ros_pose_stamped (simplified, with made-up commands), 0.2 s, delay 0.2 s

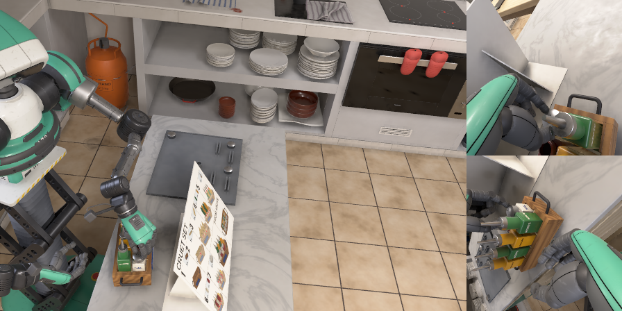R 322 -195 139, -2 100 -7, 68 -4 -74, 30, tips 15 24 125, 21 70 125, 4 69 125, -12 70 122, -28 72 109. L 482 -122 123, 0 0 -100, -93 37 0, 9, tips 15 -29 124, 15 -63 125, 6 -44 74, -10 -40 66, -21 -39 59. Base. Camera 917 -818 1232, -19 73 -66, 94 32 9
right_pose: {position: {x: 0.3223, y: -0.1948, z: 0.1392}, orientation: {x: -0.680, y: -0.272, z: -0.241, w: 0.637}}
right_gripper: {position: 0.0302}
right_thumb: {thumb_x: 0.0147, thumb_y: 0.0242, thumb_z: 0.1245}
right_index: {index_x: 0.0210, index_y: 0.0695, index_z: 0.1255}
right_middle: {middle_x: 0.0041, middle_y: 0.0693, middle_z: 0.1253}
right_ring: {ring_x: -0.0124, ring_y: 0.0698, ring_z: 0.1217}
right_little: {little_x: -0.0276, little_y: 0.0720, little_z: 0.1090}
left_pose: {position: {x: 0.4820, y: -0.1220, z: 0.1235}, orientation: {x: -0.560, y: 0.828, z: 0.001, w: 0.001}}
left_gripper: {position: 0.0090}
left_thumb: {thumb_x: 0.0148, thumb_y: -0.0294, thumb_z: 0.1238}
left_index: {index_x: 0.0152, index_y: -0.0631, index_z: 0.1249}
left_middle: {middle_x: 0.0064, middle_y: -0.0437, middle_z: 0.0739}
left_ring: {ring_x: -0.0097, ring_y: -0.0404, ring_z: 0.0658}
left_little: {little_x: -0.0214, little_y: -0.0395, little_z: 0.0595}
base: {forward: 0.0000, left: 0.0000, turn_left: 0.000}

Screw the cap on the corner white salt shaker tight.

right_pose: {position: {x: 0.3225, y: -0.1941, z: 0.1392}, orientation: {x: -0.680, y: -0.272, z: -0.241, w: 0.637}}
right_gripper: {position: 0.0303}
right_thumb: {thumb_x: 0.0151, thumb_y: 0.0237, thumb_z: 0.1245}
right_middle: {middle_x: 0.0041, middle_y: 0.0692, middle_z: 0.1254}
right_ring: {ring_x: -0.0125, ring_y: 0.0698, ring_z: 0.1218}
right_little: {little_x: -0.0275, little_y: 0.0714, little_z: 0.1089}
left_pose: {position: {x: 0.4804, y: -0.1208, z: 0.1175}, orientation: {x: -0.209, y: 0.978, z: 0.004, w: -0.002}}
left_gripper: {position: 0.0119}
left_thumb: {thumb_x: 0.0154, thumb_y: -0.0275, thumb_z: 0.1243}
left_index: {index_x: 0.0152, index_y: -0.0663, index_z: 0.1252}
left_ring: {ring_x: -0.0097, ring_y: -0.0403, ring_z: 0.0655}
left_little: {little_x: -0.0214, little_y: -0.0393, little_z: 0.0600}
